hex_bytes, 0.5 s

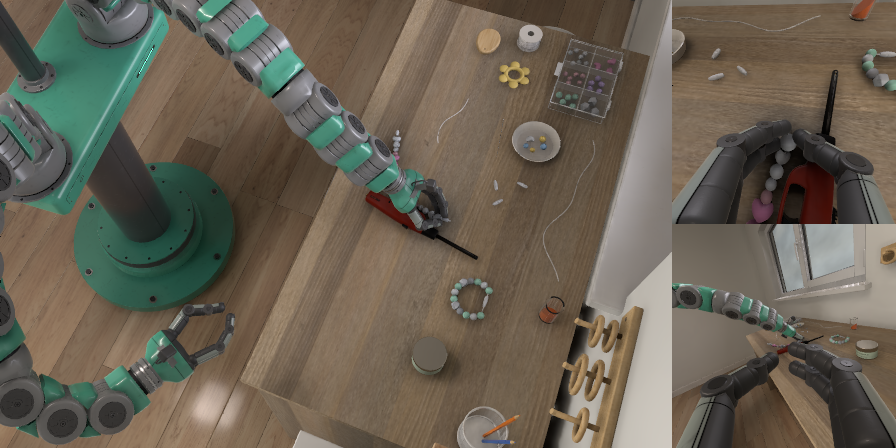R -251 1189 391, 74 7 66, 64 20 -74, 10, tips 0 -14 145, 12 12 147, -12 12 147. L 169 1396 687, 66 74 -14, -31 9 -95, 6, tips 0 18 145, 12 0 143, -12 -10 147. Camera 1420, -4 90 43, 100 4 0

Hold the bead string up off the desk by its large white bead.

800800802801800800EBA8008008008008008008008008007FE80A7FD800800800FFF8007F380680081C7F780085E7CC
